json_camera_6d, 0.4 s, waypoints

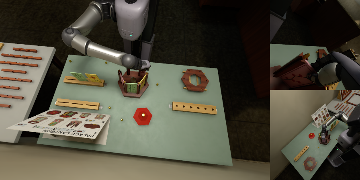R 58 -131 781, 5 35 94, 91 -40 10, 0, tips 13 30 104, 21 42 105, 5 42 105, -8 36 47. Base. Camera 865, 1 -36 -93
{"arm": {"position": [0.058, -0.131, 0.781], "rotation": [-0.412, -0.848, 0.334, 0.910, -0.401, 0.103], "gripper": 0.000, "thumb": [0.013, 0.030, 0.104], "index": [0.021, 0.042, 0.105], "middle": [0.005, 0.042, 0.105], "ring": [-0.008, 0.036, 0.047]}, "base": [0.000, 0.000, 0.000]}

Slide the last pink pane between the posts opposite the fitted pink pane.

{"arm": {"position": [0.059, -0.135, 0.770], "rotation": [-0.412, -0.848, 0.333, 0.910, -0.401, 0.105], "gripper": 0.006, "thumb": [0.013, 0.026, 0.104], "index": [0.021, 0.046, 0.105], "middle": [0.006, 0.046, 0.105], "ring": [-0.008, 0.035, 0.047]}, "base": [0.000, 0.000, 0.000]}
